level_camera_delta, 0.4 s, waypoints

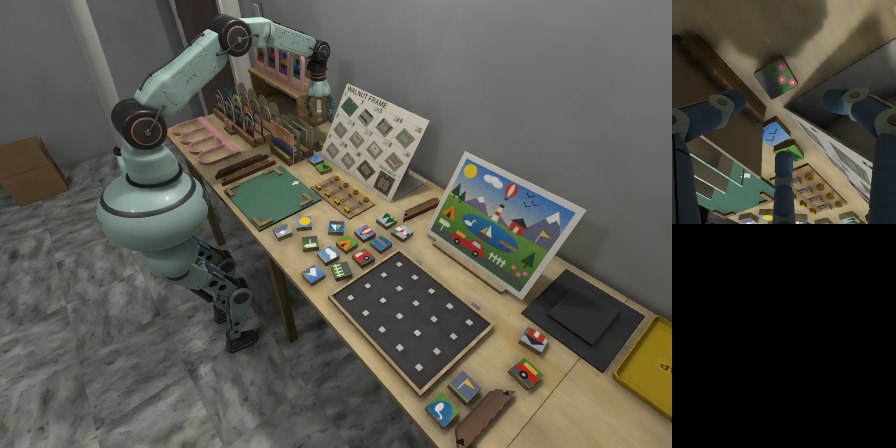R -90 665 1355, -2 100 -6, 88 -1 -48, 70, tips 0 -43 147, 37 22 146, -37 21 146. Base. Camera 805, -2 69 73, 100 4 0

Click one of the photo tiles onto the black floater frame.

R485620487500500500501t500500500i500500500m500500500 B500500500
